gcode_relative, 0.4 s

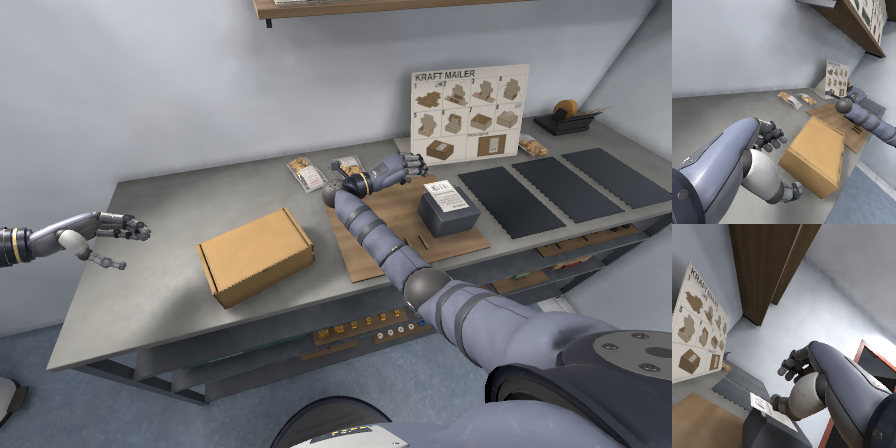R 606 -367 967, 5 -87 -49, 3 -49 87, 29, tips 15 25 125, 21 69 125, 4 69 126, -13 69 122, -28 72 110. L 524 290 990, -33 -75 -57, -92 40 0, 63, tips 15 -8 125, 21 -86 125, 4 -85 125, -12 -86 122, -28 -88 109. Base. Head -16 50. Camera 125 -20 1421, 62 -17 -77, -27 -96 0

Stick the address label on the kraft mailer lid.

T1 G91 G1 X1.0 Y-4.8 Z-17.1 A0.0 B0.0 C0.0 S28.8
T2 G91 G1 X0.0 Y0.0 Z0.0 A0.0 B0.0 C0.0 S62.4
